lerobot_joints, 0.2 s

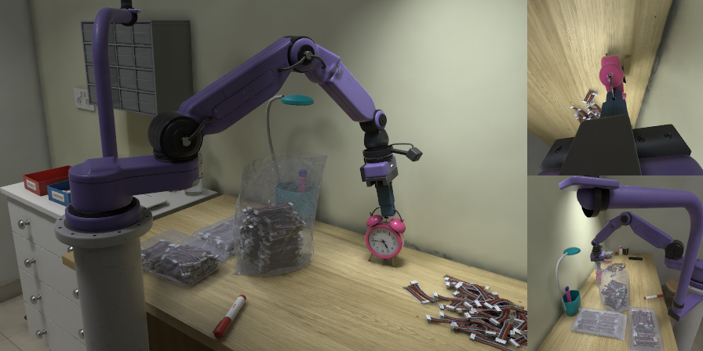R joints -17 -9 57 74 -18 44 -106, 601 219 138, 20 -14 -97, 57 82 0, 3. Camera 201 -826 564, 9 95 -30, 100 -10 0
{"j1.pos": -16.9, "j2.pos": -9.2, "j3.pos": 57.5, "j4.pos": 73.5, "j5.pos": -18.0, "j6.pos": 43.8, "j7.pos": -106.4, "grip.pos": 3}

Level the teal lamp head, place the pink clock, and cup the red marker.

{"j1.pos": -16.9, "j2.pos": -9.2, "j3.pos": 57.6, "j4.pos": 73.5, "j5.pos": -18.0, "j6.pos": 43.7, "j7.pos": -106.4, "grip.pos": 46}
